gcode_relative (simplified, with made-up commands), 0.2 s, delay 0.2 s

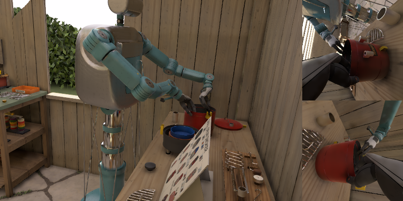R 436 164 945, 56 -15 -82, 35 93 7, 1, tips 15 38 124, 22 54 126, 4 55 126. L 513 335 944, 49 -31 -82, 45 89 -7, 3, tips 15 -38 124, 21 -56 125, 4 -56 126. Base. Camera 663 -1216 1401, -32 91 -27, 94 35 6

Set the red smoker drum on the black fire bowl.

T1 G91 G1 X0.0 Y0.0 Z0.0 A0.0 B0.0 C0.0 S0.0
T1 M100 (thumb) 4.0 29.5 -16.5
T1 M100 (index) -2.9 -23.9 -11.5
T1 M100 (middle) 1.0 -13.2 -5.4
T2 G91 G1 X0.0 Y0.0 Z0.0 A0.0 B0.0 C0.0 S0.0
T2 M100 (thumb) 0.9 -15.7 -5.2
T2 M100 (index) -0.9 5.3 -3.1
T2 M100 (middle) -0.1 5.8 -1.7
